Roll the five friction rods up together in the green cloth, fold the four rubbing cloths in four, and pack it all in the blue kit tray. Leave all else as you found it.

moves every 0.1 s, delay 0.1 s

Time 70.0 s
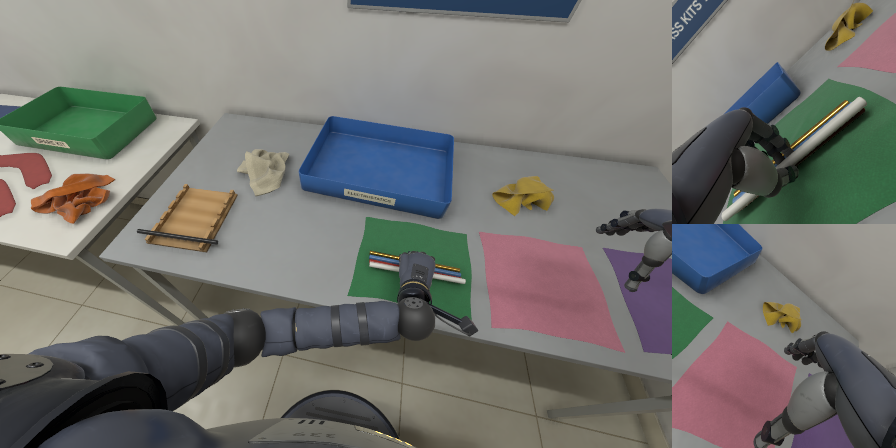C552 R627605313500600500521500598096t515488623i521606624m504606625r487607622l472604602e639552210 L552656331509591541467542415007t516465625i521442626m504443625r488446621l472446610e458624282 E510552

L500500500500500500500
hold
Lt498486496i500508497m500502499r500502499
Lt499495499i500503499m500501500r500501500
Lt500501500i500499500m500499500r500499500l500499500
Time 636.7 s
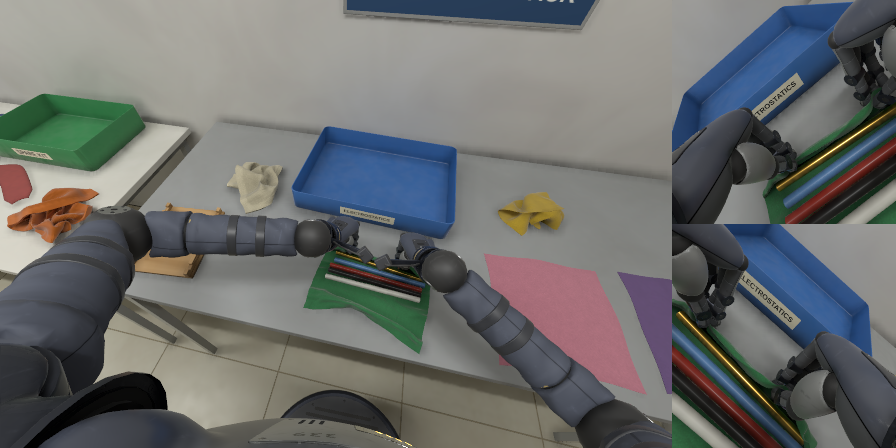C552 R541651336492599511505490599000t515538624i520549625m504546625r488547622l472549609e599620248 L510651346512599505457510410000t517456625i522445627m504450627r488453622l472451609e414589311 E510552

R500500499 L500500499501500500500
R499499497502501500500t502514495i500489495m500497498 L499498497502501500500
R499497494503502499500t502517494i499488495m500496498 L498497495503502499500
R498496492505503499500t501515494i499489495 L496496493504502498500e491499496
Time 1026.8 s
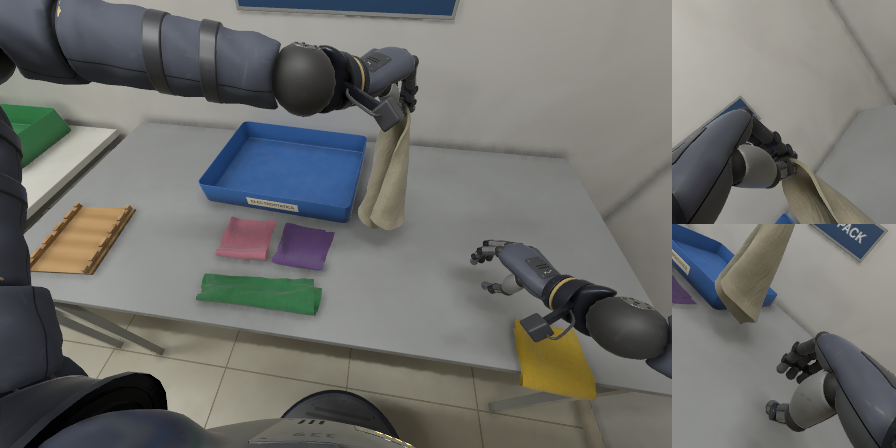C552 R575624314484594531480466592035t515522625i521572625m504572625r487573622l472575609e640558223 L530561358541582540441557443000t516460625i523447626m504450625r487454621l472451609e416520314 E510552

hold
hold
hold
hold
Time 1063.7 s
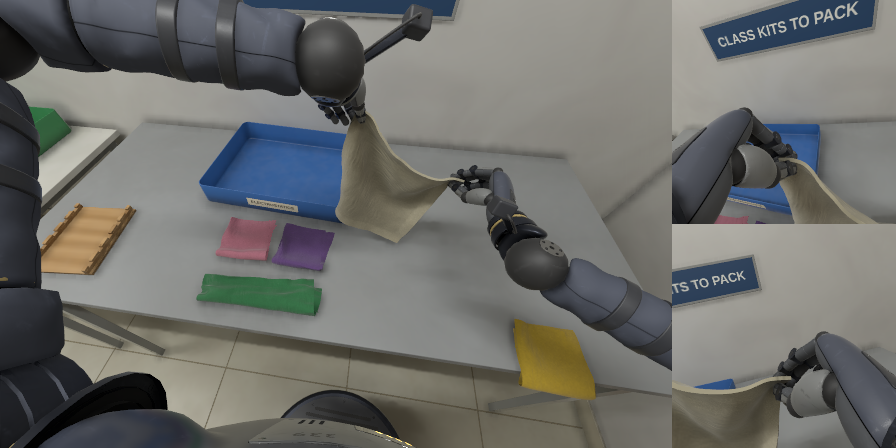C552 R562595350451554569556459572000t515544622i521557625m505553624r488551622l473554609e631583245 L511567363537588531527522406000t516460625i522447626m504449625r487454621l472451609e420520316 E510552

R513482504496492489500 L500507501507511498500
R512482505496492489500 L500507501507512498500e484510497
R512482505496491489500 L500508500506512498500e484511497
R511482505496491489500 L501508500506512497500e484512497
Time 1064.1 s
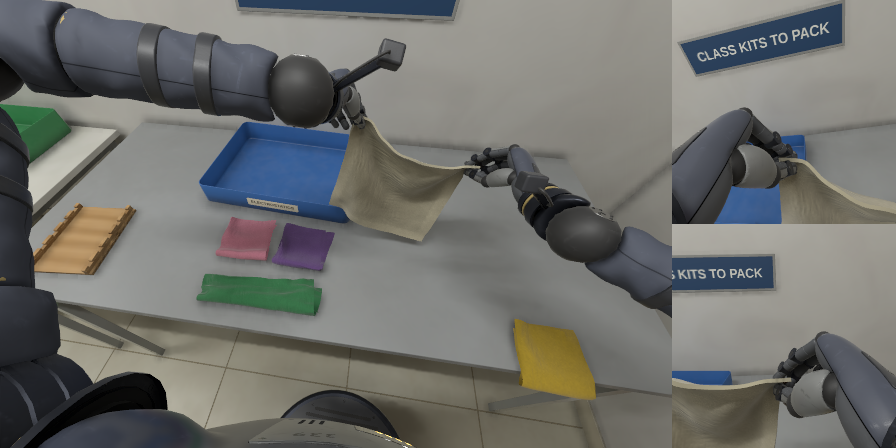C552 R568588352453566559540456580000t515544622i521557625m505553624r488551622l473554609e635571245 L511570363545583532511531405000t516460625i522447626m504449625r487454621l472451609e413525315 E510552

R511481505496492490500 L502508501506512497500
R510481505496492490500 L502508501506512498500
R510481506497492489500 L503508501506512498500
R509482506497492489500 L504509500506511497500
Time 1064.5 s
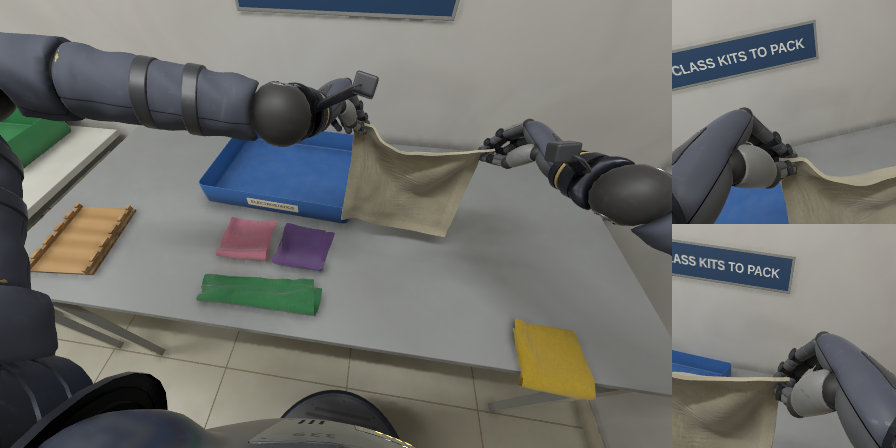C552 R572580354458576550522455586000t515544622i521557625m505552624r488551622l473554609e637562245 L513574364553579531495539408000t516460625i522447626m504450625r487454621l472451609e407531314 E510552

R506486504497494492500 L503507500505509498500
R503491502498496495500 L502504500503506499500
R501496500499498497500
Re500494501
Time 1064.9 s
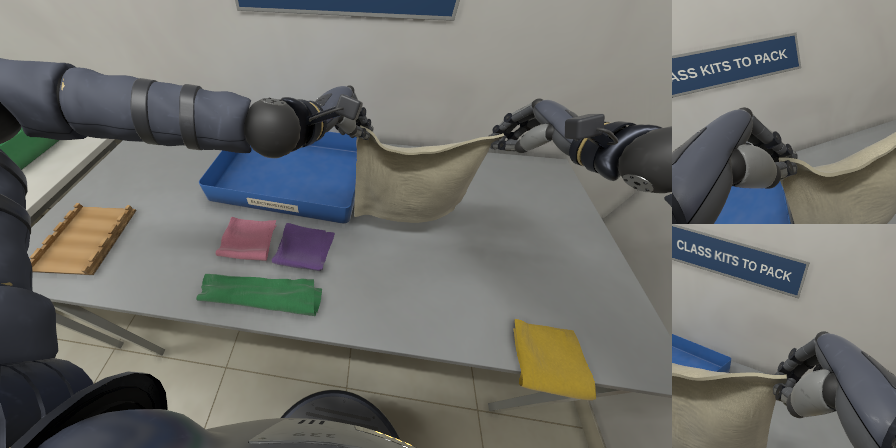C552 R574576355462581545512456589000t515544622i521557625m505552624r488551622l473554609e637558246 L514576364557576530488544411000t516460625i523447626m504450625r487454621l472451609e405535313 E510552

R500500500 L500500499
hold
hold
hold
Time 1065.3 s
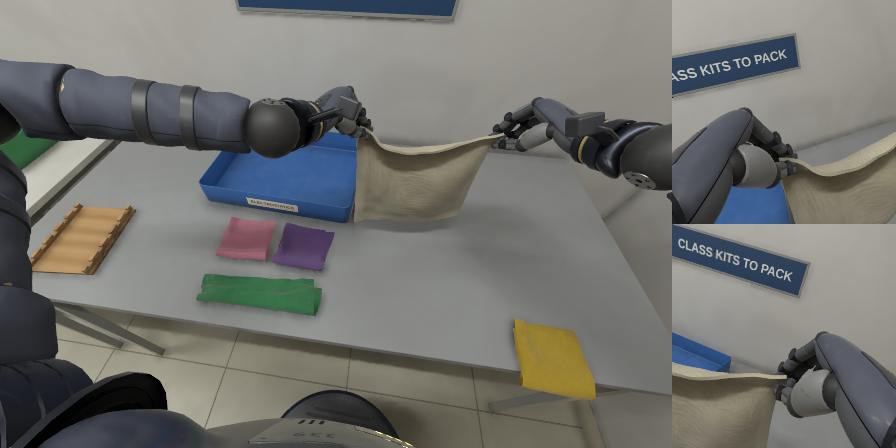C552 R574576355462581545512456589000t515544622i521557625m505552624r488551622l473554609e637556247 L514576364557576530488544411000t516460625i523447626m504450625r487454621l472451609e405535314 E510552

hold
hold
hold
hold
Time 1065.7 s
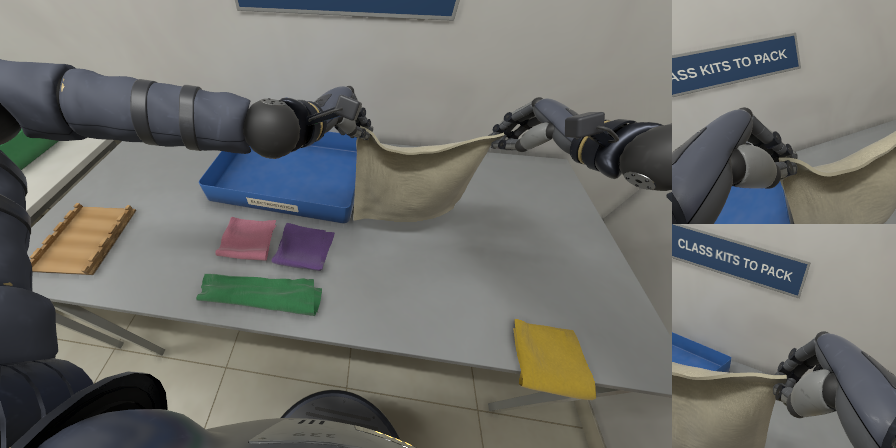C552 R574576355462581545512456589000t515544622i521557625m505552624r488551622l473554609e637556247 L514576364557576530488544411000t516460625i523447626m504450625r487454621l472451609e405535314 E510552

hold
hold
hold
hold
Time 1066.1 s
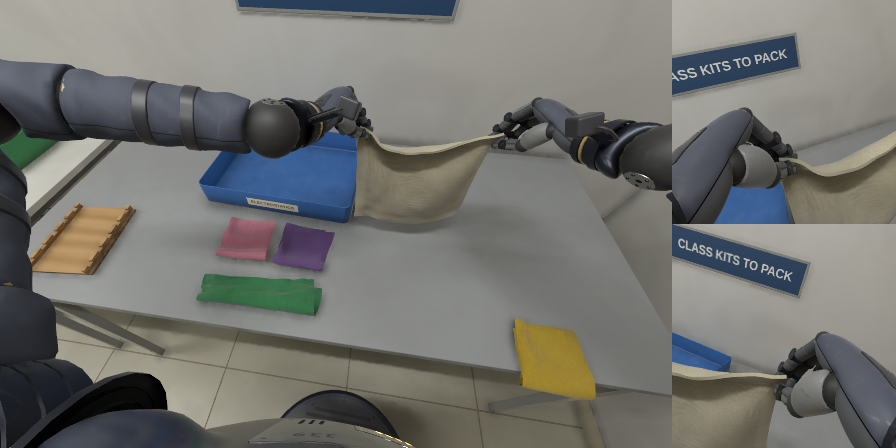C552 R574576355462581545512456589000t515544622i521557625m505552624r488551622l473554609e637556247 L514576364557576530488544411000t516460625i523447626m504450625r487454621l472451609e405535314 E510552

hold
hold
hold
hold
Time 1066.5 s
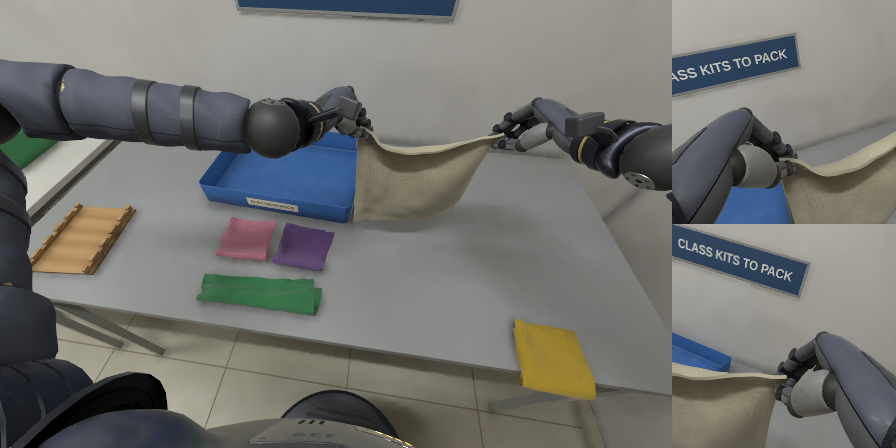C552 R574576355462581545512456589000t515544622i521557625m505552624r488551622l473554609e637556247 L514576364557576530488544411000t516460625i523447626m504450625r487454621l472451609e405535314 E510552

hold
hold
hold
hold
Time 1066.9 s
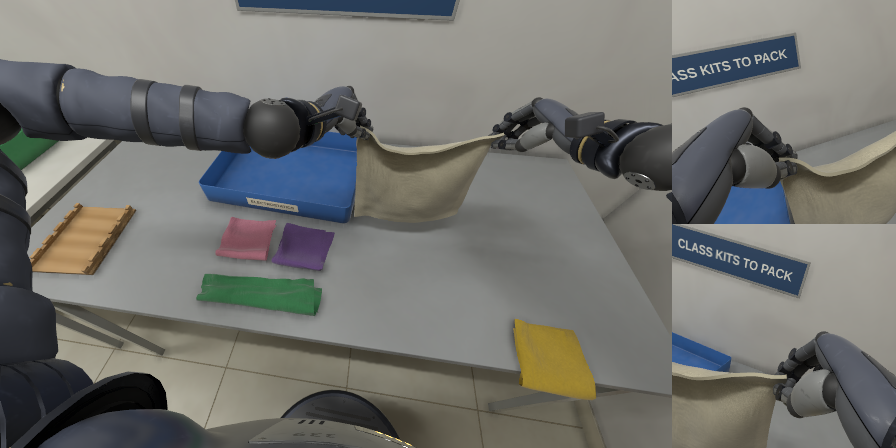C552 R574576355462581545512456589000t515544622i521557625m505552624r488551622l473554609e637556247 L514576364557576530488544411000t516460625i523447626m504450625r487454621l472451609e405535314 E510552

hold
hold
hold
hold
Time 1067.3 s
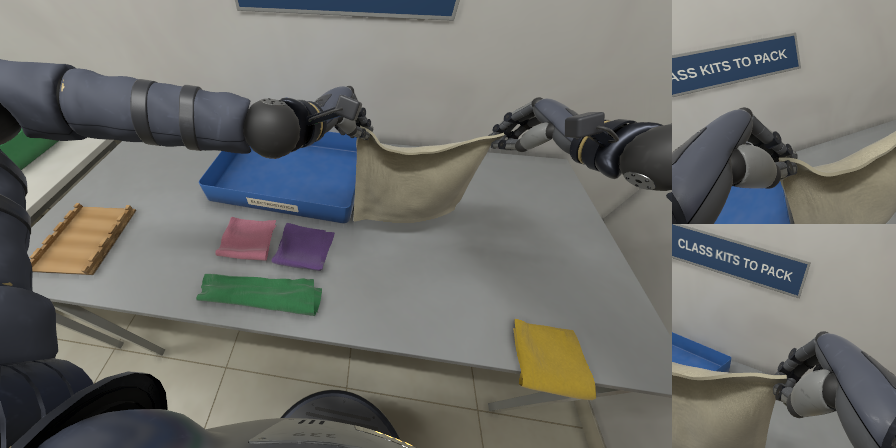C552 R574576355462581545512456589000t515544622i521557625m505552624r488551622l473554609e637556247 L514576364557576530488544411000t516460625i523447626m504450625r487454621l472451609e405535314 E510552

hold
hold
hold
hold
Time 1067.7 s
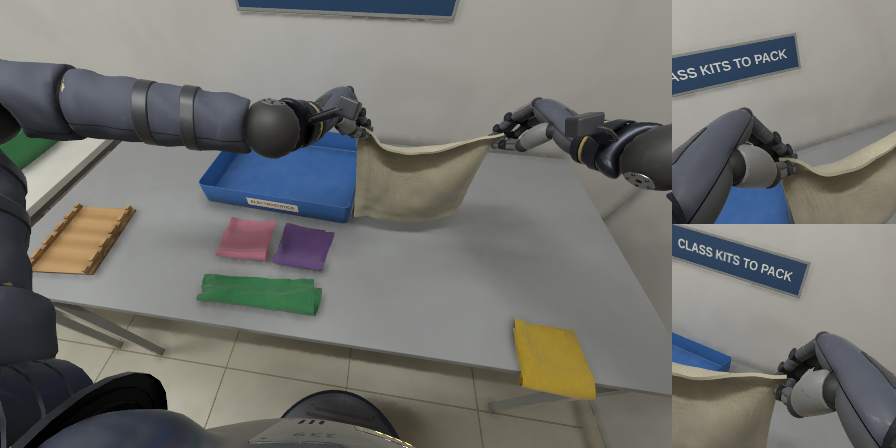C552 R574576355462581545512456589000t515544622i521557625m505552624r488551622l473554609e637556247 L514576364557576530488544411000t516460625i523447626m504450625r487454621l472451609e405535314 E510552

hold
hold
hold
hold
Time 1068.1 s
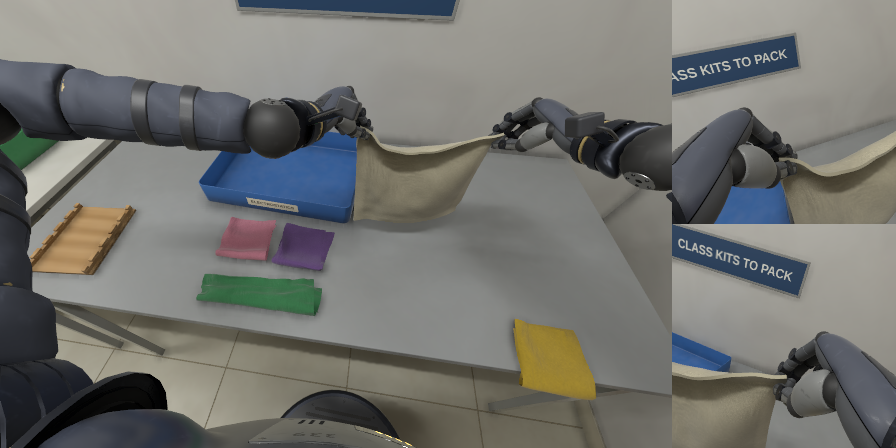C552 R574576355462581545512456589000t515544622i521557625m505552624r488551622l473554609e637556247 L514576364557576530488544411000t516460625i523447626m504450625r487454621l472451609e405535314 E510552

hold
hold
hold
hold
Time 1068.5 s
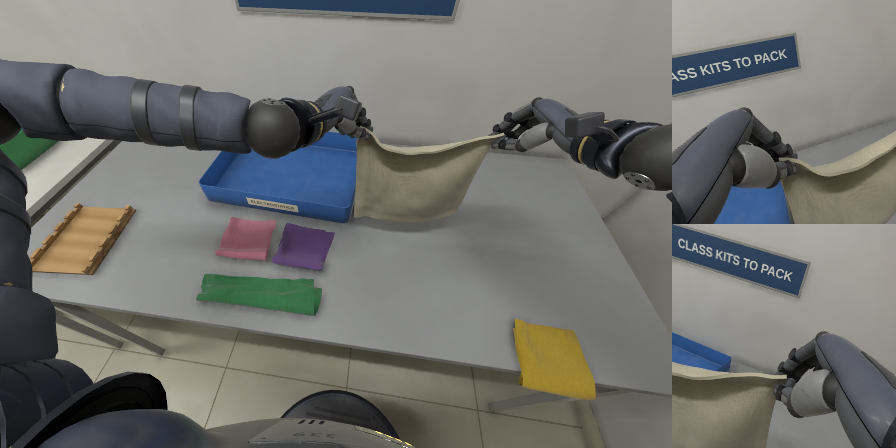C552 R574576355462581545512456589000t515544622i521557625m505552624r488551622l473554609e637556247 L514576364557576530488544411000t516460625i523447626m504450625r487454621l472451609e405535314 E510552

hold
hold
hold
hold
